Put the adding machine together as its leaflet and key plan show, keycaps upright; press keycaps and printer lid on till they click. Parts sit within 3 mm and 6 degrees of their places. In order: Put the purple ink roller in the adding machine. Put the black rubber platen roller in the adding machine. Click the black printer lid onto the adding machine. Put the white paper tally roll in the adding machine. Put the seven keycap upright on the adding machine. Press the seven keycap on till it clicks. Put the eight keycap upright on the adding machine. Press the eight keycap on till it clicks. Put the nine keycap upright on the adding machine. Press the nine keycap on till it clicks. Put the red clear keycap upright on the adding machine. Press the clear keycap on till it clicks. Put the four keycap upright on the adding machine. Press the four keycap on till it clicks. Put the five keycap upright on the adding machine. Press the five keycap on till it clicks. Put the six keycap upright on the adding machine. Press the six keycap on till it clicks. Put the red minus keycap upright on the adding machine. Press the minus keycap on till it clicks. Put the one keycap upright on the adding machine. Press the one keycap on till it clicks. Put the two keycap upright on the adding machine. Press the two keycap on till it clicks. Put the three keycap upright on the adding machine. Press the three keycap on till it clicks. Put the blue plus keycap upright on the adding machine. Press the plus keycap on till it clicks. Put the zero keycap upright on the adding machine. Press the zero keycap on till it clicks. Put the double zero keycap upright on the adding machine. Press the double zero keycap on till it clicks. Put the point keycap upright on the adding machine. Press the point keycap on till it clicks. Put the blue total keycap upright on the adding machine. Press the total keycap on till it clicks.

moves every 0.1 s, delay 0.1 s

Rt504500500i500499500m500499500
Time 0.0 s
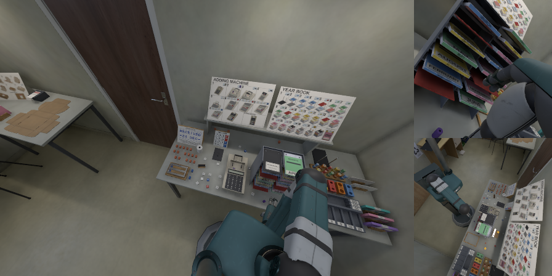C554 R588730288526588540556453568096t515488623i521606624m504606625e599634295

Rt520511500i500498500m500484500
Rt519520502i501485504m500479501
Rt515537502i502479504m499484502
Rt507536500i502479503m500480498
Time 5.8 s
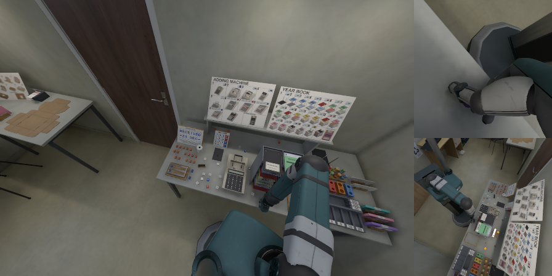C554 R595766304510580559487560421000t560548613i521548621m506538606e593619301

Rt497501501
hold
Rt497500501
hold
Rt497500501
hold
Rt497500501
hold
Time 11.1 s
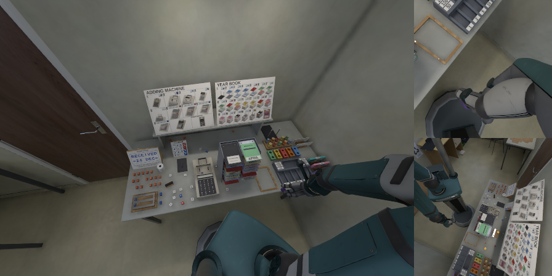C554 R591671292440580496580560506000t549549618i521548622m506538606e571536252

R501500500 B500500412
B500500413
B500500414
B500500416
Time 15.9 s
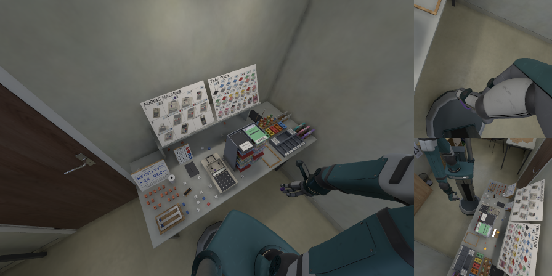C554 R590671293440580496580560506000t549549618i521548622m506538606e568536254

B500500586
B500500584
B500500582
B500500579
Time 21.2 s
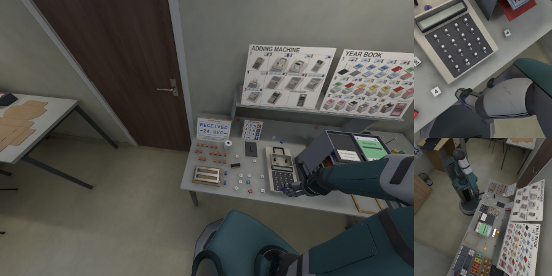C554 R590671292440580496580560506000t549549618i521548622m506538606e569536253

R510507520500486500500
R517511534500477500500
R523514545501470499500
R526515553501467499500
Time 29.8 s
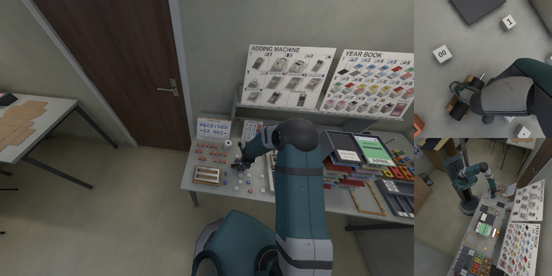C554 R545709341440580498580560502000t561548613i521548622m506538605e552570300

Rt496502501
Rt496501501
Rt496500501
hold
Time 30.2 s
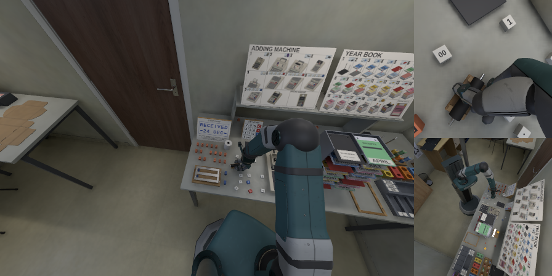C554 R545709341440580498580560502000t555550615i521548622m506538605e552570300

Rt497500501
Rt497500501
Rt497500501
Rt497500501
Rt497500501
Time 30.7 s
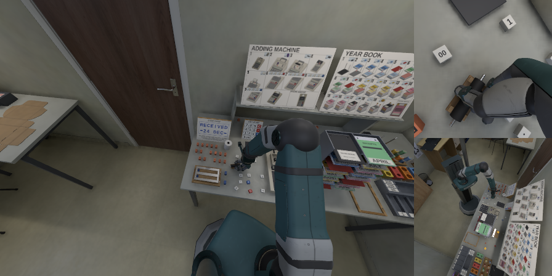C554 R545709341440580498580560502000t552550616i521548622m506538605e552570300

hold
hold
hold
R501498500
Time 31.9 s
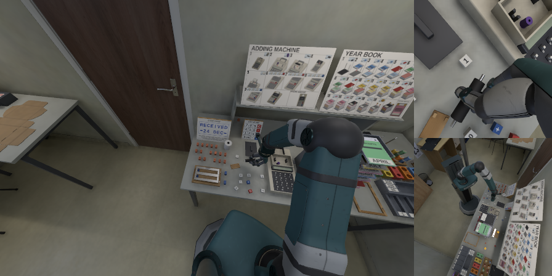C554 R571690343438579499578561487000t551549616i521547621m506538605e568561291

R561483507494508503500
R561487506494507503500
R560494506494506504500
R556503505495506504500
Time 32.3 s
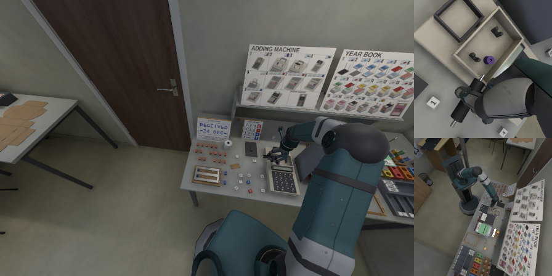C554 R597683345435576499573563474000t551549616i521547621m506538605e582567291

R545511503496505503500
R533515501498504502500
R517516501499502501500
R505514501
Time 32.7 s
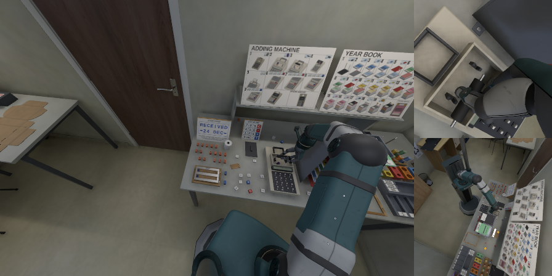C554 R614688346431573499568564466000t551549616i521547621m506538605e591578292

R499509501
hold
hold
hold
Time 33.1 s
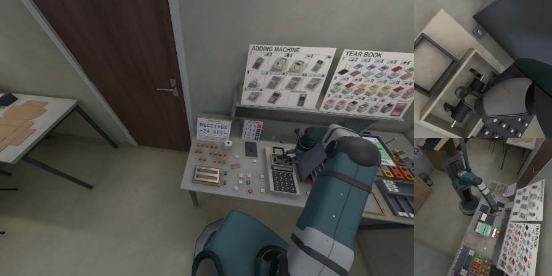C554 R614691346431573499568564466000t551549616i521547621m506538605e591579293

R501506500500501499500
R502511499500502499500
R502513499
R501511500500501500500
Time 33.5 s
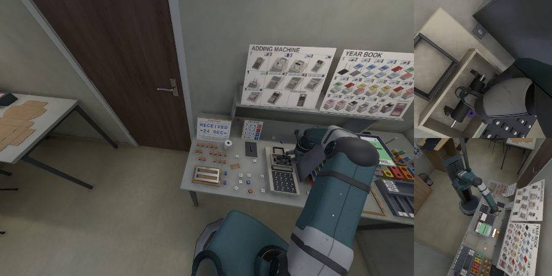C554 R615694346432573500568564465000t551549616i521547621m506538605e592581294

R500509500
R499506500
R500503499t497501500
R500501499
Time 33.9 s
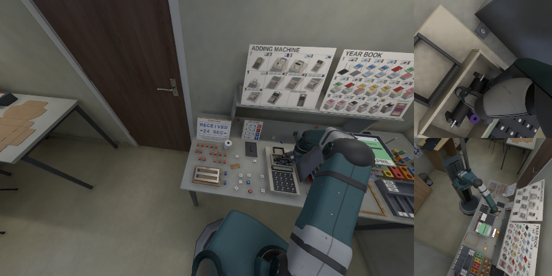C554 R615697346432573501568564464000t551549616i521547621m506538605e592583294

hold
hold
Rt501495502
hold
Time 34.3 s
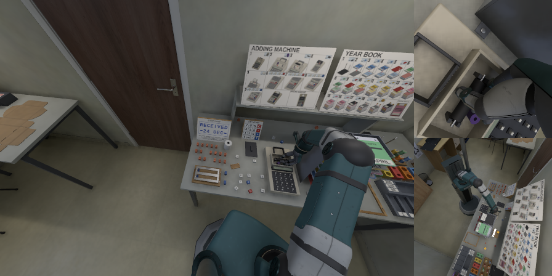C554 R615697346432573501568564464000t550550616i521548622m506538605e592583294

Rt501495502
Rt501495502
Rt502498500
Rt502499499
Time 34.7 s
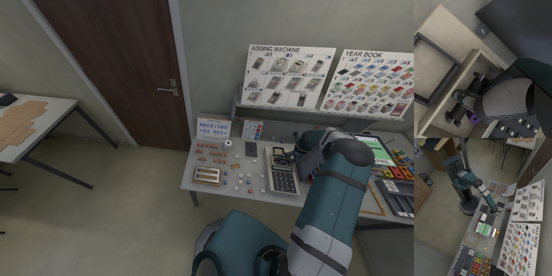C554 R615697346432573501568564464000t553543618i521547621m506538605e592583294

Rt502501499
Rt502501499
Rt502501499
Rt502500499
Rt502500499
Rt502500499
Rt505501498
hold
R500497500t505500498
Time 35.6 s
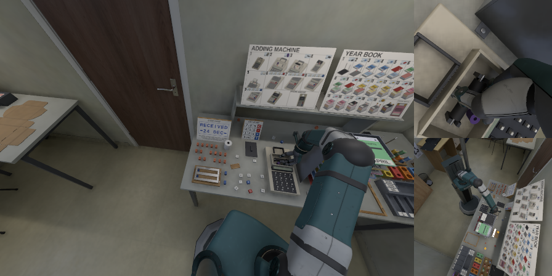C554 R615697346432573501568564464000t558545616i521547621m506538605e592583294

R500486500t507500497
R499474502501498500500t510500496
R493472510505486501500t512498495
R487478519508472501500t509496497
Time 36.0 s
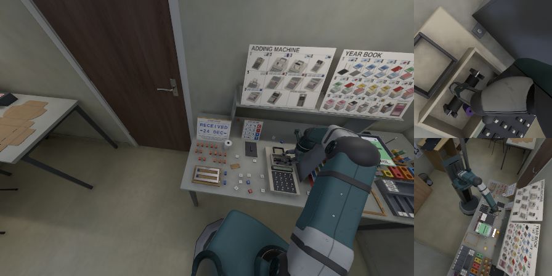C554 R613689347432573497570565471000t566546612i521547621m506538605e590578293

R482489523509465501500t495498503
R481496524509463501500t489499506
R480503523509463501500t488500505
R481506523508463500500t493500503
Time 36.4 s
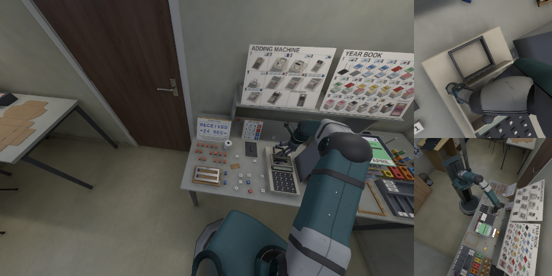C554 R606687356438574472572567518000t559543616i521547621m506538605e585579297

R480508523508463500500t496500501
R479509523507464499500
R479511523506465499500
R480513522505467499500
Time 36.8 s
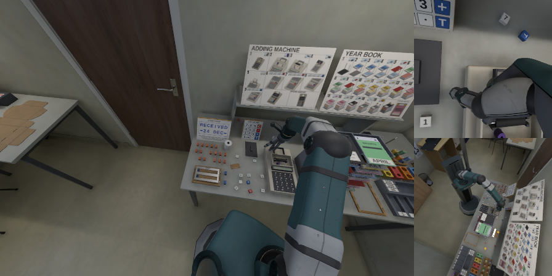C554 R598691365459578452552563557000t555544617i521547621m506538605e579584302

R483512519503472499500
R487510515502478500500
R491508510502485500500
R494506507501490500500
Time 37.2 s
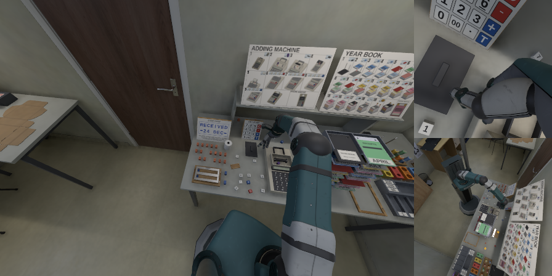C554 R594695371476579444532561573000t555544617i521547621m506538605e576590305

R497502503501495500500
hold
hold
R500500500
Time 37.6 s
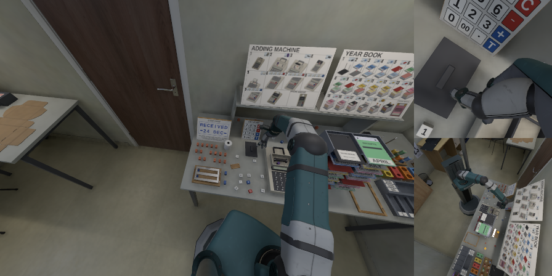C554 R592696372480580443527560575000t555544617i521547621m506538605e575592306

hold
Rt507501497
hold
Rt507501497
Rt504501498
hold
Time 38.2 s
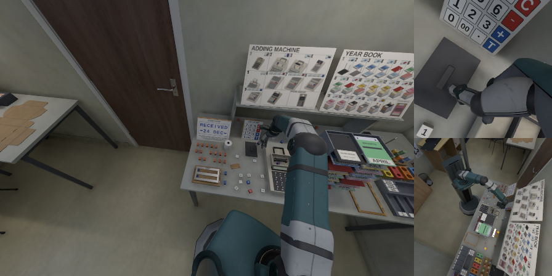C554 R592696372480580443527560575000t562544614i521547621m506538605e575592306

hold
hold
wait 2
R488507504500497500500
R475514508500495500500
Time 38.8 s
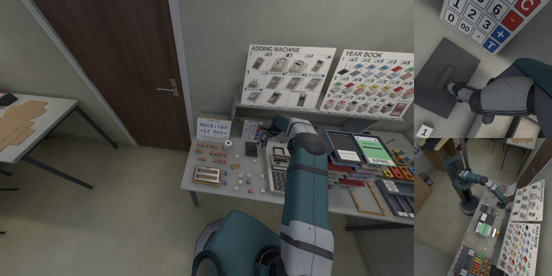C554 R592696372480580443527560575000t564545613i521547621m506538605e575592306

R472522509500494500500
R478525507500496500500
R488523503
R496517501
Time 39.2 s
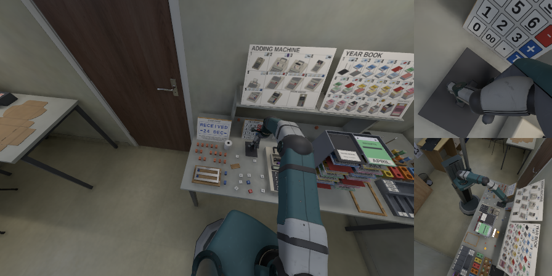C554 R582706375484580442522561577000t564545613i521547621m506538605e570600309

R499509500
hold
R500500500
hold
Rt492508500
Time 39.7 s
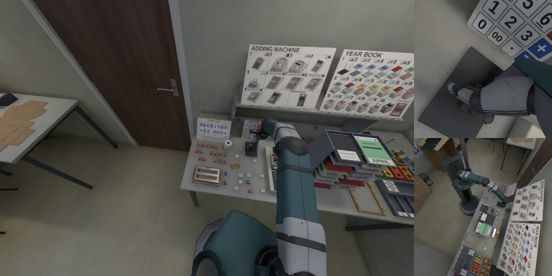C554 R582708376484580442522560577000t564545613i521547621m506538605e570602310

hold
Rt492508500
Rt493505500
Rt494503500
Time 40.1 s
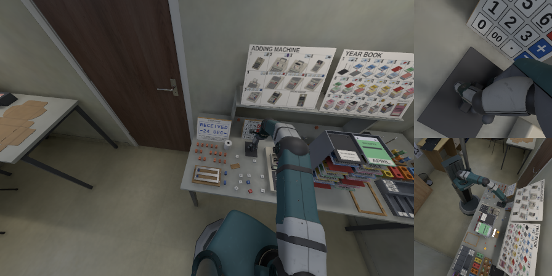C554 R582708376484580442522560577000t555553613i521547621m506538605e570602310

Rt494502501
Rt494501501
Rt495501501
Rt495500501
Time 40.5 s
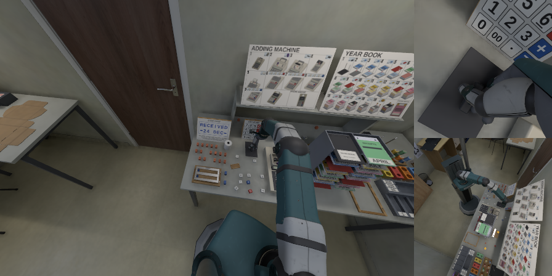C554 R582708376484580442522560577000t549555614i521547621m506538605e570602310

Rt495500501i500500499
Rt495500501
Rt495500501
hold
Ri500499500
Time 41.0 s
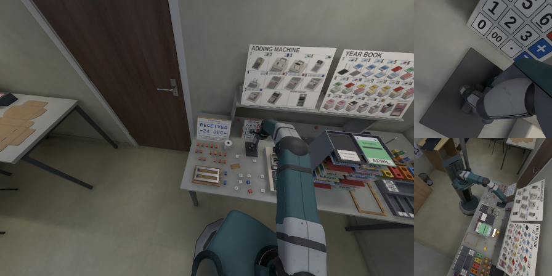C554 R582708376484580442522560577000t547554614i521547621m506538605e570602310

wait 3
R500498500
R500487500
R501474499500501500500
R508463493501511500500
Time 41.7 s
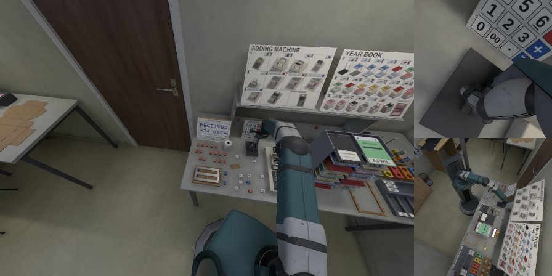C554 R582703375483580442522560577000t547554615i520547621m506538605e570598309

R516459485501522500500
R524464478501530500500
R529473473501534500500
R531481470500536500500
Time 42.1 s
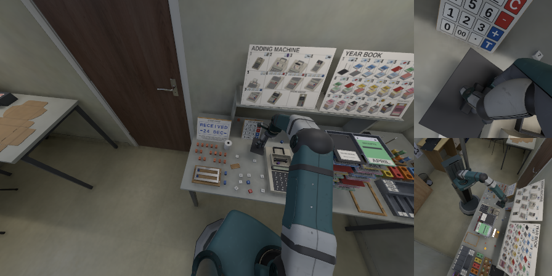C554 R588690369466581452546559567000t547554615i520547621m506538605e572584304

R532484469500536501500
R533486468500536501500
R533488468500536501500
R531491469499535501500
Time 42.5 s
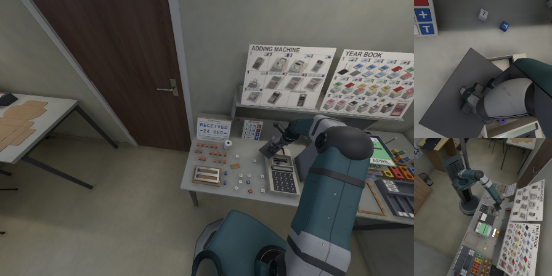C554 R601684357447581476573559536000t547554615i520547621m506538605e579571294

R528494471499535501500
R523499476499534501500
R517504481498531501500
R511508487498525501500
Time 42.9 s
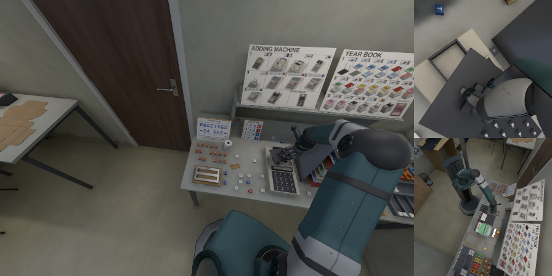C554 R612683346440580507580560492000t547554615i520547621m506538605e585564286

R506511492498519501500
R503512497499511501500
R501512499
R500508500500500500500
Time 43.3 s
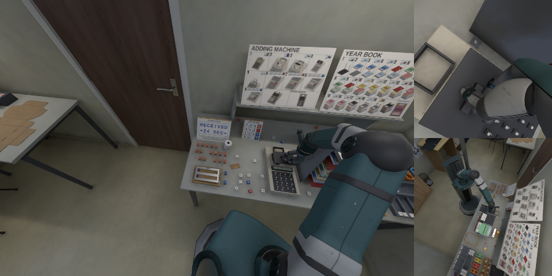C554 R613687344442580516576561476000t547554615i520547621m506538605e587566286

hold
hold
hold
R500505500500501500500
R500510500501502499500
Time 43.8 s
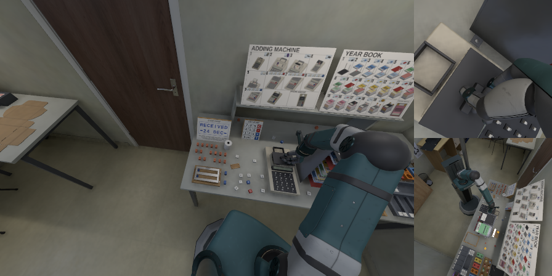C554 R613688345442580516576561477000t547554615i520547621m506538605e587567287

R500511500
R500508500
hold
R500501500
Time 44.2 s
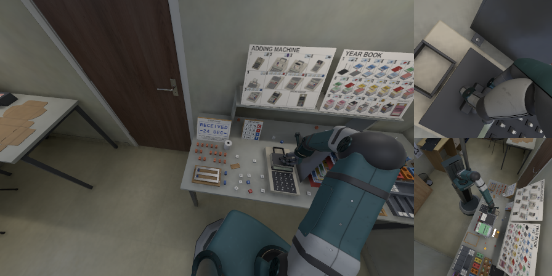C554 R613692345442580518576560476000t547554615i520547621m506538605e588568288

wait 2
R500503500
R500505500
R500506500
R499508500
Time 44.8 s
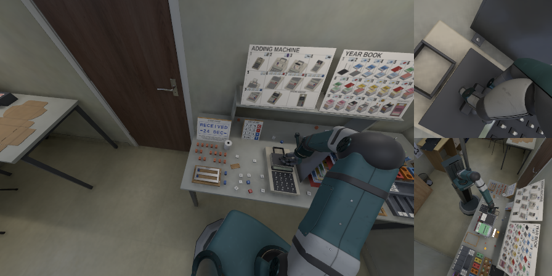C554 R614692345443580518576560476000t547553615i520545620m506538605e588569288

R499509500
R499510500i501504502
R498510500
R498511500
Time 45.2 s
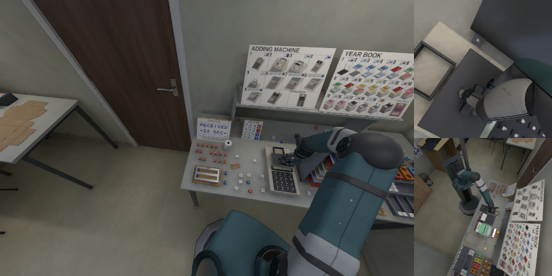C554 R614693345443580519577560477000t548551615i520544619m506538605e588569289

Rt497502500
R498510501
R497507501
R497503501
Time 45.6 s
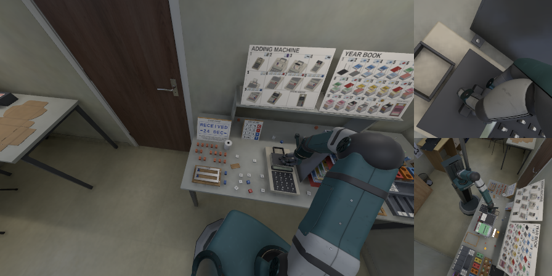C554 R614693345443580519577560477000t548550615i521544619m506538605e588569289

R498499501
R498496501t498501500
R499496501i500505502
R499497501i500504502
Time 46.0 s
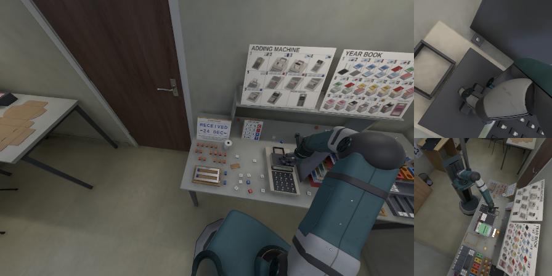C554 R613692345442580518576560476000t548552614i521548621m506538605e588568288

hold
R500499500i500500501
Rt498500501i500498500
hold
Rt504495501
Rt504492502i500500499
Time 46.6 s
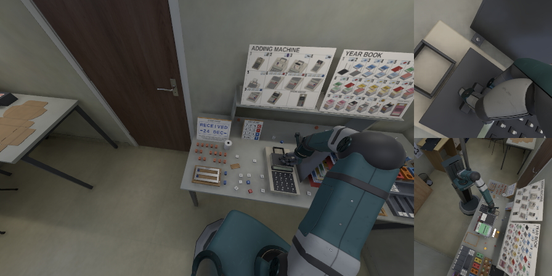C554 R613692345442580518576560476000t548552615i521549623m506538605e587568288

Rt504492502i500501500
Rt503497500
Rt502502499i500499500
Rt502504498i500498499
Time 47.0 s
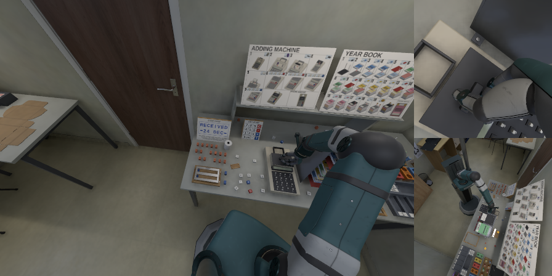C554 R613692345442580518576560476000t553545616i521549622m506538605e588568288

Rt502503498
Rt503502498
Ri500498499
Rt503501499i500497499
Rt503501499
Rt503501499i500497499
